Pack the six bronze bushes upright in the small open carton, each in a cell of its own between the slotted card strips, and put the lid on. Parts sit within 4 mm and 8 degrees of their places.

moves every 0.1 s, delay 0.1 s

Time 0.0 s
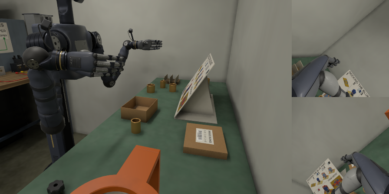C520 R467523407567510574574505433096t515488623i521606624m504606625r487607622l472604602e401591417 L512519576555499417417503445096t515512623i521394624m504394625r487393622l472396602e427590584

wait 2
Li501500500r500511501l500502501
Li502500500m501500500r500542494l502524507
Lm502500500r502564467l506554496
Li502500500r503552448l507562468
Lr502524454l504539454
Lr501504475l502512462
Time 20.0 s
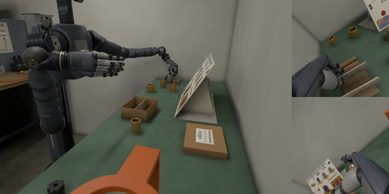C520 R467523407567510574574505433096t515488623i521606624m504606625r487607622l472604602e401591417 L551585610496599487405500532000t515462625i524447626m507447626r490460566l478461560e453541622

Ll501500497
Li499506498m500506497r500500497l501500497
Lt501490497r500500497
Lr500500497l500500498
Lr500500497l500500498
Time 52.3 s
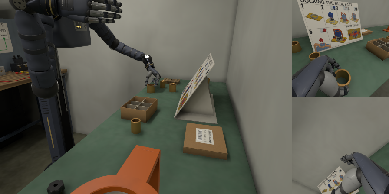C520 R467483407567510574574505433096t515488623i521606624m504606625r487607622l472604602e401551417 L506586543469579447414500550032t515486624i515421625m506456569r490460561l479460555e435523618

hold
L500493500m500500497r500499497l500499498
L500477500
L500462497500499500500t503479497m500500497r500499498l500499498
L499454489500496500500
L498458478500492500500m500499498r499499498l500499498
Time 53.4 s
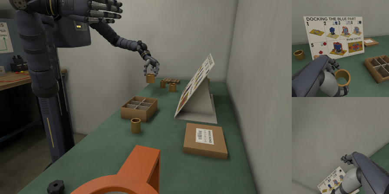C520 R467483407567510574574505433096t515488623i521606624m504606625r487607622l472604602e401551417 L505563524481579441404499529033t515486624i515421625m506455563r490458556l478458551e438519620

L496496451500482500500
L497498450500481500500
L496500449500481500500
L495502448500481500500
L495505448500481500500
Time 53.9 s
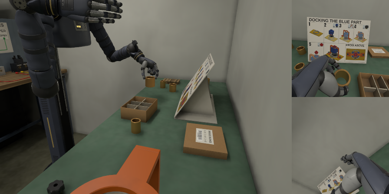C520 R467483407567510574574505433096t515488623i521606624m504606625r487607622l472604602e401551417 L504562496503578438400499495033t515486624i515421625m506455563r490458556l478458551e434545591

L494506448501482500500e492518430
L494507449501482500500e501508439
L496510460501486499500e500503453
L497513473500491499500e495501467
L498509487500495500500
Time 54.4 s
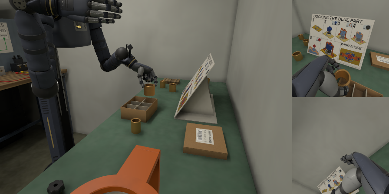C520 R467483407567510574574505433096t515488623i521606624m504606625r487607622l472604602e401551417 L502566470523578442407500463033t515486624i515421625m506455563r490458556l478458551e431554556

hold
hold
hold
L500499500
L500501499499500500500
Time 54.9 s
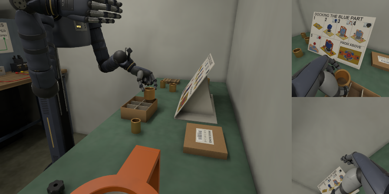C520 R467483407567510574574505433096t515488623i521606624m504606625r487607622l472604602e401551417 L502568466525578444409500459033t515486624i515421625m506455563r490458556l478458551e430554551

L500503499497500499500
L500504500
L500504501
L500504501
L500505500
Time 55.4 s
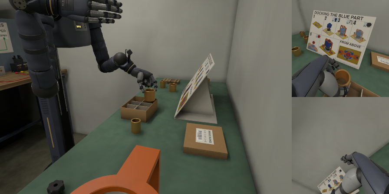C520 R467483407567510574574505433096t515488623i521606624m504606625r487607622l472604602e401551417 L502571466526577442409499459033t515486624i515421625m506455563r490458556l478458551e429555552

L499505500
L499504500
L499504501
L500504501
L500504501
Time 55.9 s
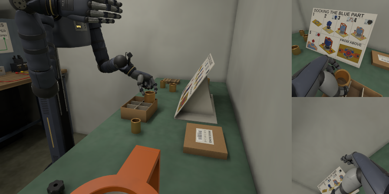C520 R467483407567510574574505433096t515488623i521606624m504606625r487607622l472604602e401551417 L502574466526577442409499459033t515486624i515421625m506455563r490458556l478458551e428555552

L500504500
L499504500
L499504500
L500504501
L500504501
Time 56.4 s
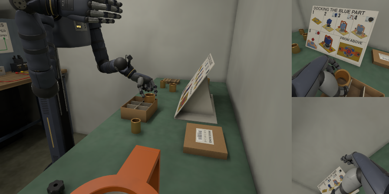C520 R467483407567510574574505433096t515488623i521606624m504606625r487607622l472604602e401551417 L502577466526577442409499459033t515486624i515421625m506455563r490458556l478458551e427555553

L499504501
L499505500
L499504500
L500503500
L500502501
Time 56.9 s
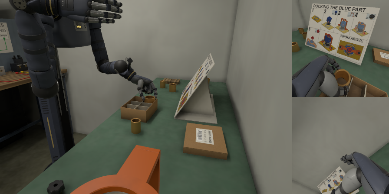C520 R467483407567510574574505433096t515488623i521606624m504606625r487607622l472604602e401551417 L502580466526577442409500459033t515486624i515421625m506455563r490458556l478458551e427555553

hold
hold
hold
L499500500t502486498i501514498r500499500
Lt500497500i500503500r500499500e503499502
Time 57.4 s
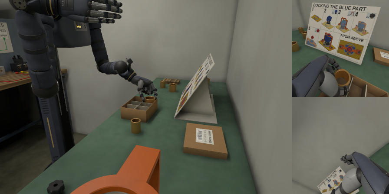C520 R467483407567510574574505433096t515488623i521606624m504606625r487607622l472604602e401551417 L502581466526577442409499459033t515486624i515421625m506455563r490458556l478458551e426555553

Lt500501500i500499500r500501500
Lt500502500i500498500r500501500
L500499501m500500501
Li500499500m500501505r500501502l500501501
Lt501500500m500502507r500501506l501502505
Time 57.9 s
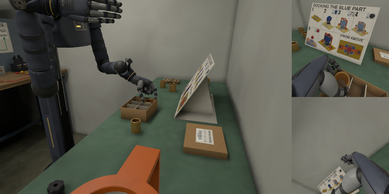C520 R467483407567510574574505433096t515488623i521606624m504606625r487607622l472604602e401551417 L502581466526577441409500459035t515488624i514419625m506455563r490459556l478458551e427555553

Lm500501507r500501505l500502504
Lt500499500m500500506l501502506
L500496502r500500505
L501484508l501500504
L503477518m500500501l500500502
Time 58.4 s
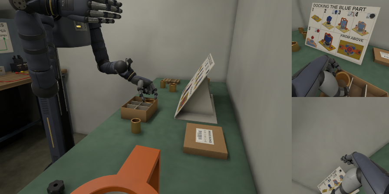C520 R467483407567510574574505433096t515488623i521606624m504606625r487607622l472604602e401551417 L502580466526577442409500459035t515488624i514419625m506457573r490460562l479461557e427555554

L507481533500499500500e503499526
L509489546r500500501e507496541
L509494551500499500500e505494547
L510495551e501492545
L510496550500499500500e498490543
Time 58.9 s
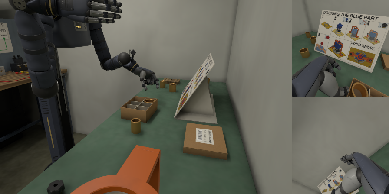C520 R467483407567510574574505433096t515488623i521606624m504606625r487607622l472604602e401552417 L507572488527577442410500457034t515487624i514419625m506457574r490460566l478461559e429552575

L510496550e497487543
L510497551500499500500e496484543
L510499551e495482542
L510500551500499500500e494479541
L509501551501498500500e493476539
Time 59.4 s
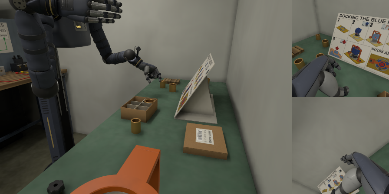C520 R467483407567510574574505433096t515488623i521606624m504606625r487607622l472604602e401552417 L512570516528577442410499456034t515487624i514419625m506457574r490460566l478461559e427543599

L510501551e493474537
L510502551500499500500e493473536
L510503551500499500500e493472533
L510503551500499500500e494470530
L510504550500499500500e495470527
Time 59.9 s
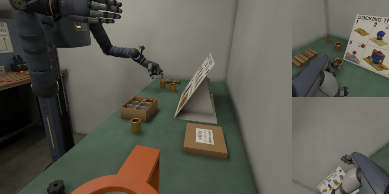C520 R467483407567510574574505433096t515488623i521606624m504606625r487607622l472604602e401552417 L517571542529577444411500454034t515487624i514419625m506457574r490460566l478461559e423531615

L509505550500498500500e495470524
L509505551
L509505548501499500500
L508504540501499500500
L506503529
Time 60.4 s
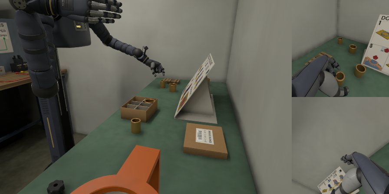C520 R467483407567510574574505433096t515488623i521606624m504606625r487607622l472604602e401551417 L523574572530577445412500452034t515487624i514419625m506457574r490460566l478461559e421513629

L503501514
hold
L500500500
hold
L501503498
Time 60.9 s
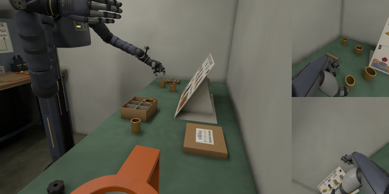C520 R467483407567510574574505433096t515488623i521606624m504606625r487607622l472604602e401551417 L524574578531577445413500451034t515487624i514419625m506457574r490460566l478461559e421511630

L504511492
L507518486
L508518485t501494500i501506500r500500499
L507516488t500496500i500504500r500500501
L505514491t500492499i501508499m500500499r500500499
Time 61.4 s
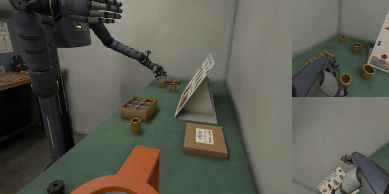C520 R467483407567510574574505433096t515488623i521606624m504606625r487607622l472604602e401551417 L527581572530577445413500452031t515485624i515422625m506457574r490460566l478461559e423519625

L503511493t499500500i500499500m500499500r500499500
L502506496t500501500i500499500m500500501r500499500
Lm500500501r500500501
L500500500
Lt500495500i500505500
hold
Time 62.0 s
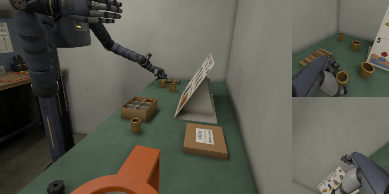C520 R467483407567510574574505433096t515488623i521606624m504606625r487607622l472604602e401551417 L528585570531578445413500451028t515483624i515424625m506457574r490460566l478461559e424524621

Lt500495500i500505500
Lt500496500i500505500
Lt500496499i500505499r500500499
Lt501488498i501512498m500500497r500500497l501499498
Lt502481495i503519495
Lt502480495m500500497r500500497l501499497
Lt502479495i503520495m500500497r500500497
Li502520495m500500497r500500497l500500498
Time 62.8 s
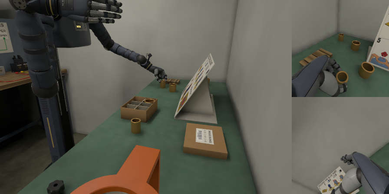C520 R467483407567510574574505433096t515488623i521606624m504606625r487607622l472604602e401551417 L528586570531578445413500451020t515478624i516428625m506457571r490460563l479460557e424524621

Lm500500497r500500497l500500498
Lm500500497r500500497l500500498
hold
L500494500t502480495m500500497r500499497l500499498
L500478500e502486510
L499462497m500500497l500499498e504478515
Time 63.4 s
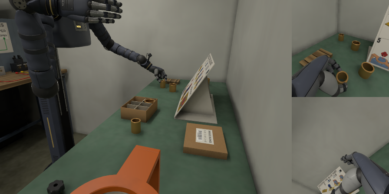C520 R467483407567510574574505433096t515488623i521606624m504606625r487607622l472604602e401552417 L528584570531578445413500451020t515478624i516429625m506456566r490459558l479459553e425522622

L496455488m500499498r500499498e504478513
L493458475500502500500
L490470461500504500500
L488484452500505500500m500499499r499499499l500499499
L487492448500505500500
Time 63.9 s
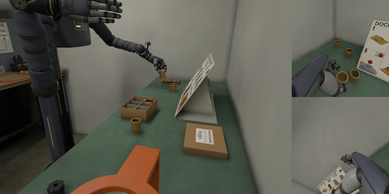C520 R467483407567510574574505433096t515488623i521606624m504606625r487607622l472604602e401551417 L524564556529578444411500454020t515478624i516429625m506456563r490458556l478459551e428520623

L486494447500505500500e510527477
L486495447499505500500e511526475
L486495447499505500500e511526471
L486496447500504499500e511526468
L486498447500504499500e511525465
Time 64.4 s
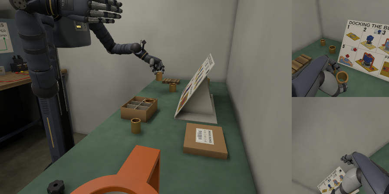C520 R467483407567510574574505433096t515488623i521606624m504606625r487607622l472604602e401551417 L518562530524577441407500462021t515478624i516429625m506455562r490457556l478458551e432532611

L485498447500505500500e511523463
L485499447500505500500e510521461
L486500447499505500500e509519460
L486501447499505500500e508516459
L486502448500505500500e507514458
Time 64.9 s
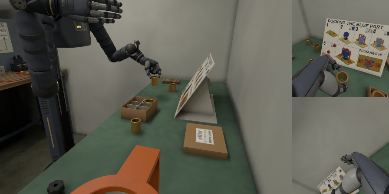C520 R467483407567510574574505433096t515488623i521606624m504606625r487607622l472604602e401552417 L510562500519577439405500470021t515478624i516429625m506455562r490457556l478458551e438544591

L486503447500505500500e506511457
L486503447500504500500e506509457
L485504448500504500500t504480495e504506458
L486504448500505500500e503504458
L487506452500504500500e502502462
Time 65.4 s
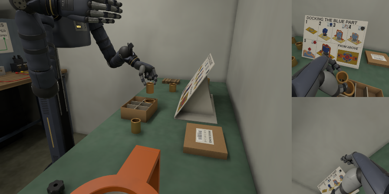C520 R467483407567510574574505433096t515488623i521606624m504606625r487607622l472604602e401551417 L501564468513578438402500479021t515478624i516429625m506455562r490457556l478458551e441551562

L490510463499503500500
L493511477499502500500
L496507491
hold
L500499501
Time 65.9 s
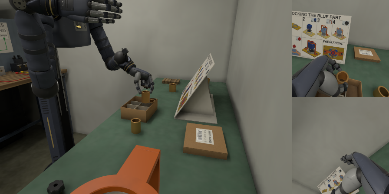C520 R467483407567510574574505433096t515488623i521606624m504606625r487607622l472604602e401551417 L497568453511577437401500483021t517478624i516429625m506455562r490457556l478458551e440551553

hold
L500500500
L501502501
L501504502
L500505502
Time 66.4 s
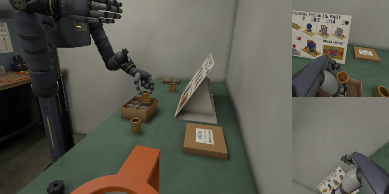C520 R467483407567510574574505433096t515488623i521606624m504606625r487607622l472604602e401551417 L497569453511577437401500483021t517478624i516429625m506455562r490457556l478458551e440551554

L500505501t501480495
L500505500
L500505500
L499504500
L499504501
